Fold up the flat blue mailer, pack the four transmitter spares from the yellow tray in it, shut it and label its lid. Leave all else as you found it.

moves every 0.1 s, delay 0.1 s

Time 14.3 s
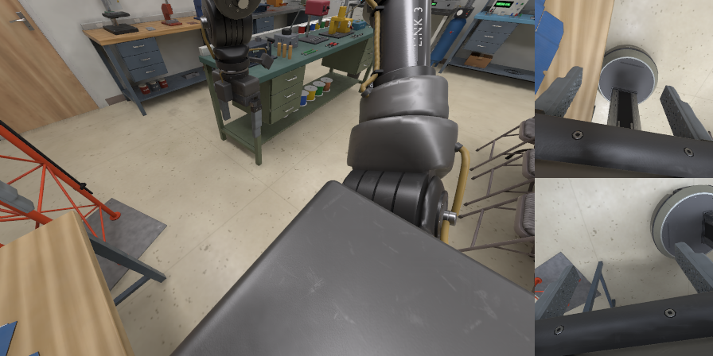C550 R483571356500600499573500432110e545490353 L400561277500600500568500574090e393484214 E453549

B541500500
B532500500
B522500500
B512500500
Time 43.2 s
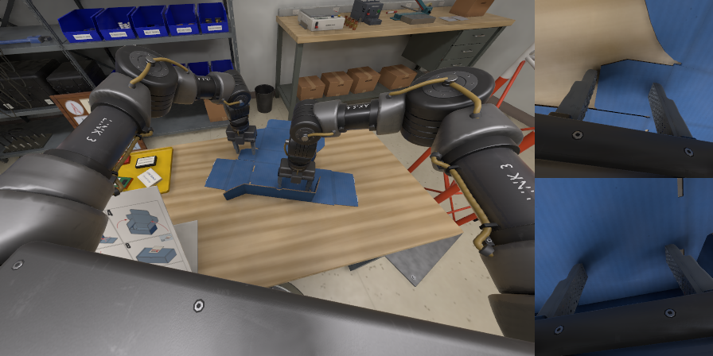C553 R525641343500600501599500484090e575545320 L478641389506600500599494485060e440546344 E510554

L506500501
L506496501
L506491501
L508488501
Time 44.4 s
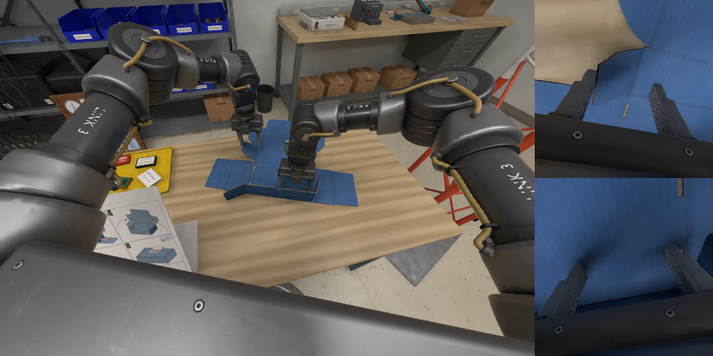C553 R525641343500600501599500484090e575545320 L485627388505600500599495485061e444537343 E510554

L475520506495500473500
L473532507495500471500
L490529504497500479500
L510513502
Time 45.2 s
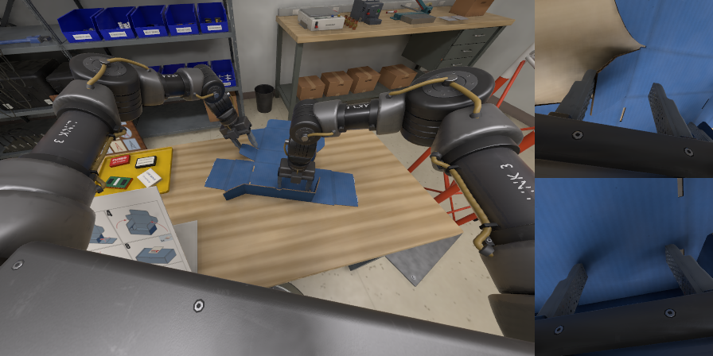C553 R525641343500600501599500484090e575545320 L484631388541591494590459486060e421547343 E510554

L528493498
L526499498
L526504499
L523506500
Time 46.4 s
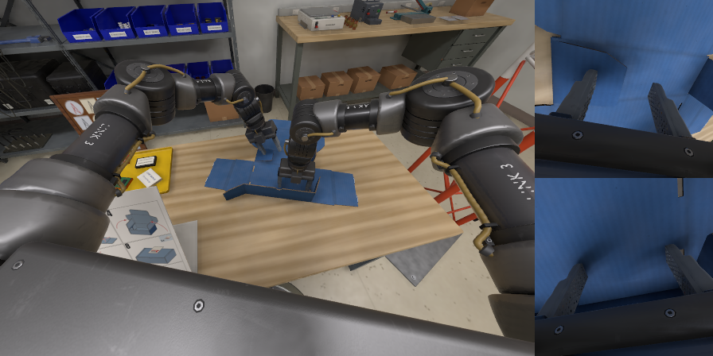C553 R525641343500600501599500484090e574545320 L507635384542591494590458486060e438551344 E510554

L477485506502500514500
L469491507502500518471
L468498508500501520500
L471503508497501520482
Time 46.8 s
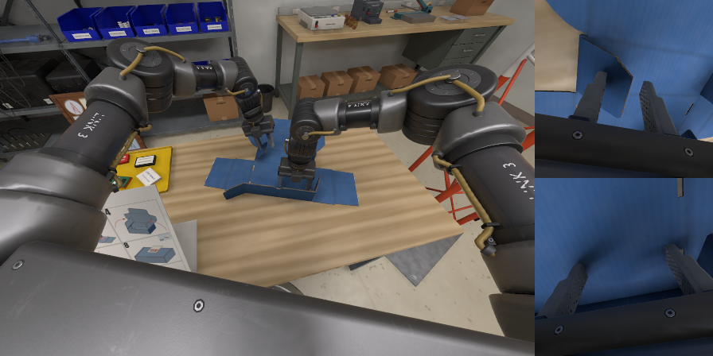C553 R525640343500600501599500484090e575544320 L499629385527596496595473485032e441542343 E510554

L478506507496501519500
L484505506496501517500
L492504504498501511500
L497503503
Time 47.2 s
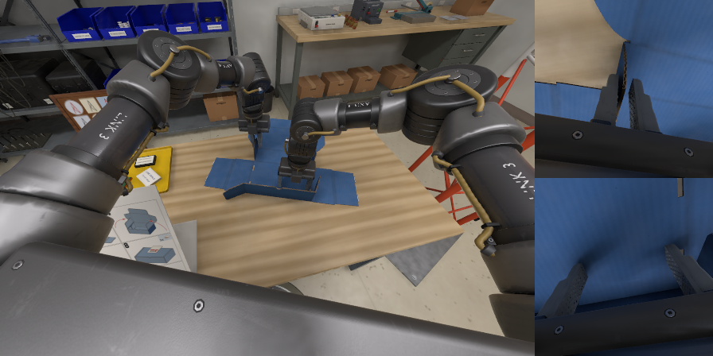C553 R525640343500600501599500484090e574544320 L490629387503600492599496484014e456540341 E510554

hold
hold
hold
hold
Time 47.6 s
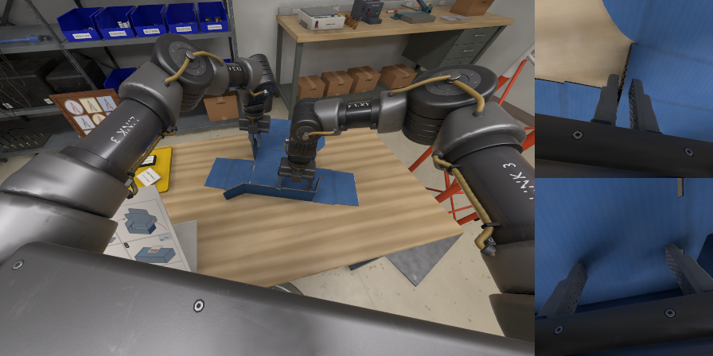C553 R525640343500600501599500484090e575544320 L489629387499600492599500484014e459541341 E510554

hold
hold
L500503502
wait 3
L501502503499500500497
hold
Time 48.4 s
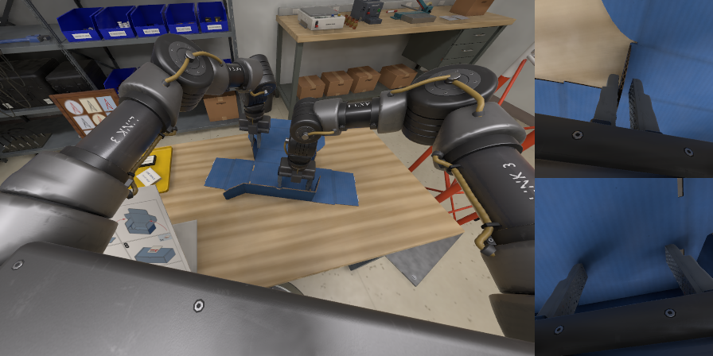C553 R525640343500600501599500484090e575544320 L489630387499600492599500484014e459541341 E510554

hold
L500503502500500500497
hold
L500502502500500500497
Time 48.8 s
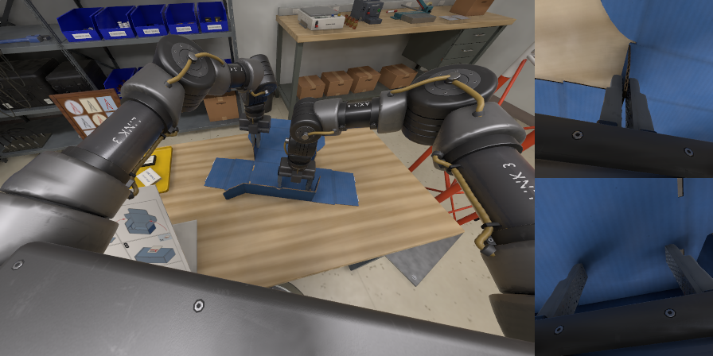C553 R525640343500600501599500484090e574544320 L489630387499600492599500484006e460541341 E510554

L499501498502500500500
L498497494505500499500
L497495488507500499500
L497494482508500498500
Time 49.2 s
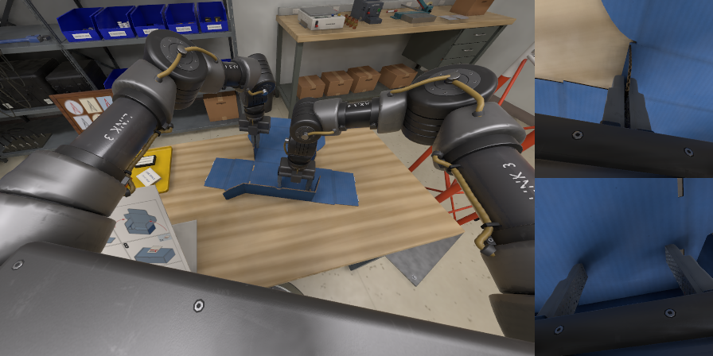C553 R525640343500600501599500484090e574544320 L489629386499600496599501484003e455539341 E510554

L497495478509500498508
L497497475508501498500
L497500474508502498500
L497504475509501498500
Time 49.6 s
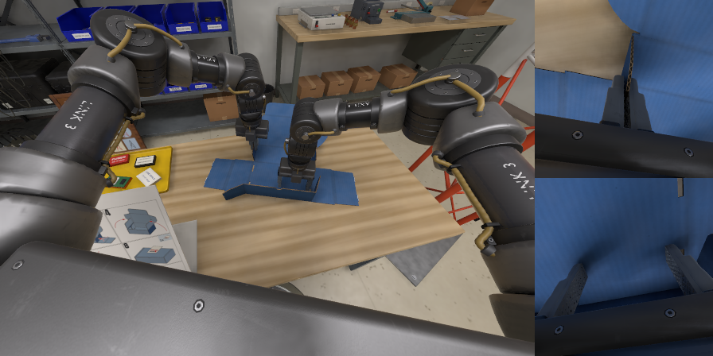C553 R525640343500600501599500485090e575544320 L488626379501599511599501485003e440533342 E510554

L497508476510501498500
L497512476510501498500
L497515477510501498500
L498518479510501498500
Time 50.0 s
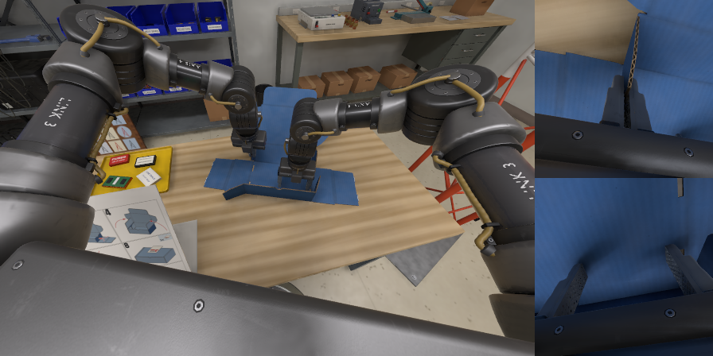C553 R525640343500600501599500485090e575544320 L487627371504596526599500485003e432532342 E510554

L498519483509500498500
L499519486508501498500
L499518489506501499500
L499517492505501499500
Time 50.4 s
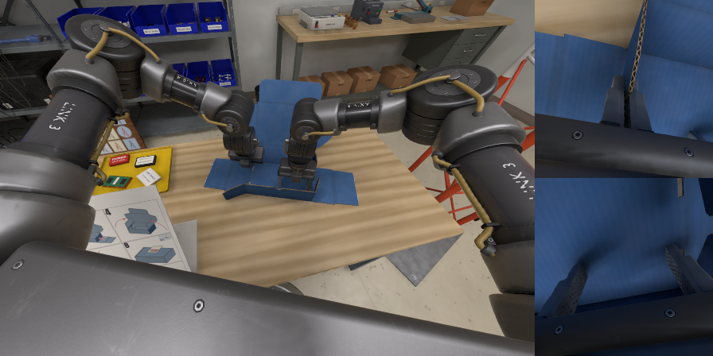C553 R525640343500600501599500485090e575544320 L486632364506591541599500485003e431535342 E510554

L500512496
hold
hold
hold
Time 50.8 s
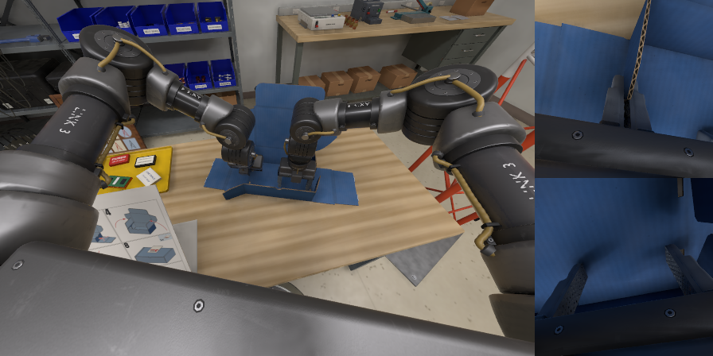C553 R525640343500600501599500485090e575544320 L485635362507588546599500485003e432538343 E510554

L500504500499501500490
R500514501500501500479
R500493500501501500500
R502467500504502500460 L500504500498500500500
R508442501506502499460 L500506500
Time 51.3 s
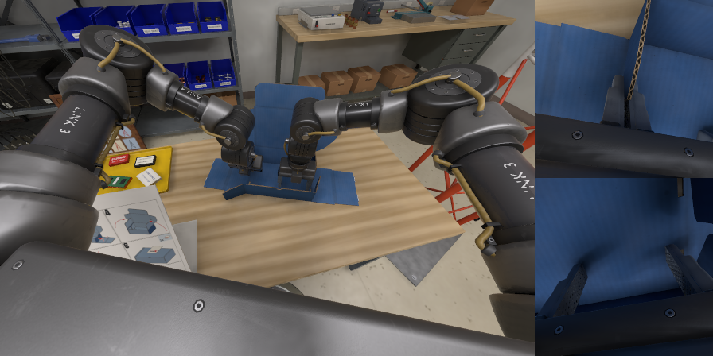C553 R525639342500600501599500485091e575544319 L485635361508588546599500484002e432538342 E510554

R518435500507501499460e519439486 L500509500
R536453498505500499500e531449483 L500512500
R553474498502500500460e546467481 L500513500
R566492497498500500460 L500513500
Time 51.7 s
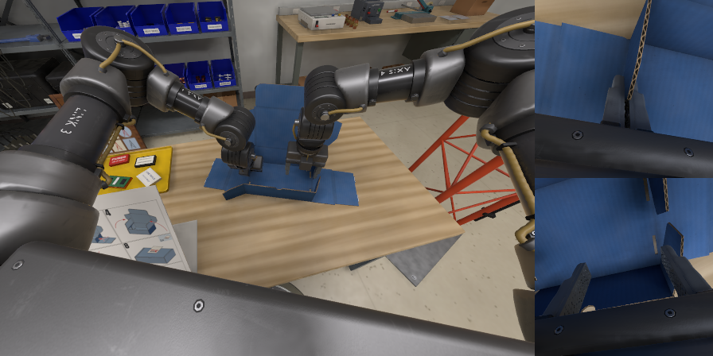C553 R531619342501599510599500484074e583525315 L486636362508588547599500484002e433539343 E510554

R570500497496500501460
R570506496495500501460
R568512496495500500469
R566522497495500500500
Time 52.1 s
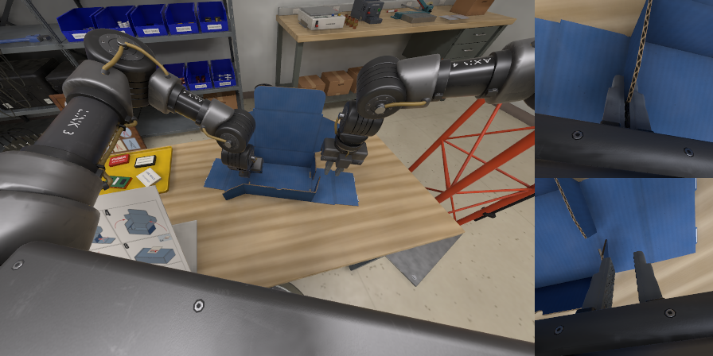C553 R556616340500600507599501484016e604523307 L485637361507588547599500485002e433539343 E510554

R561532498495500500500
R554544500e529526488
R543549501498500500500
R526536502
